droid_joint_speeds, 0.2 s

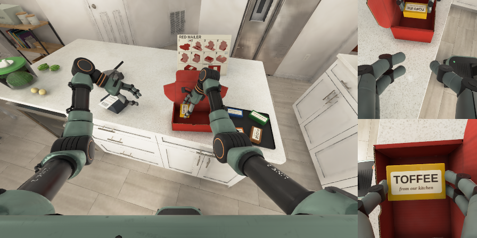R joints 47 -12 59 15 -101 15, 636 -41 110, 1 40 -92, 100 -6 -1, 80, tips 0 -50 146, 12 47 146, -12 46 146. L joints 45 18 71 63 -110 15, 613 212 211, 4 -71 -71, -100 -4 -2, 37, tips 0 28 145, 12 -26 147, -12 -26 146. Torso joints 828. Base. Head 0 52. Camera 131 1 668, 61 0 -79, 0 -100 0

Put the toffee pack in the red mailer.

[0.02, -0.03, -0.07, 0.00, 0.04, -0.05, 0.48, 0.000, 0.000, 0.000, 0.000, 0.000, 0.000, 0.000, 0.000, 0.000, 0.00, -0.01, 0.01, -0.01, 0.00, 0.01, 0.71, 0.000, 0.000, 0.000, 0.000, 0.000, 0.000, 0.000, 0.000, 0.000, 0.000, 0.000, 0.000, 0.00, 0.00, 0.00]
